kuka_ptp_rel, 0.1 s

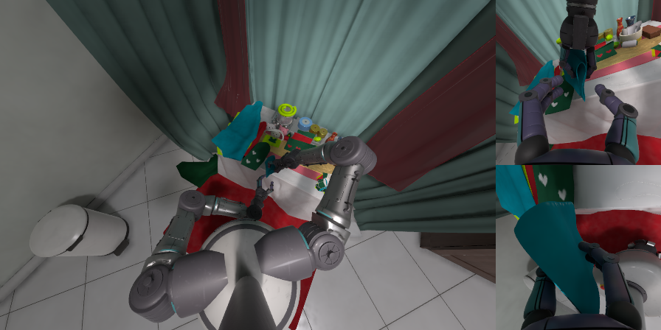R joints 118 42 17 105 116 8 -15, 366 -212 122, 33 33 -88, -62 -63 -47, 3, tips 0 -5 96, 8 5 97, -8 12 97. L joints 63 -7 63 95 -25 72 -13, 295 -171 155, 76 -62 -19, -62 -62 -47, 36, tips 0 25 96, 8 -22 97, -8 -22 97. Torso joints 21. Camera 43 -16 824, 46 -12 -88, -25 -97 0

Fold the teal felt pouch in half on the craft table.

R: GRIP(0.0)
L: PTP_REL {A1 -0.08, A2 -1.60, A3 0.38, A4 -3.90, A5 0.38, A6 -2.39, A7 0.66}
L: GRIP(26.3)
L: SET_thumb({thumb_x 0.0, thumb_y -3.7, thumb_z -1.0})
L: SET_index({index_x 0.0, index_y 2.8, index_z -0.3})
L: SET_middle({middle_x 0.0, middle_y 2.8, middle_z -0.3})
